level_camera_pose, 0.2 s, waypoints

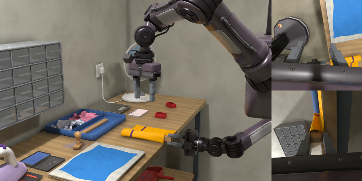R 155 565 1346, -90 0 44, -2 100 -4, 27. L 29 283 1059, 1 100 0, -73 1 68, 59. Base. Camera 1405, 0 24 97, 100 1 0
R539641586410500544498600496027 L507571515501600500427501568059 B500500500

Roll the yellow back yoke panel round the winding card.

R539641587410500544491598482021
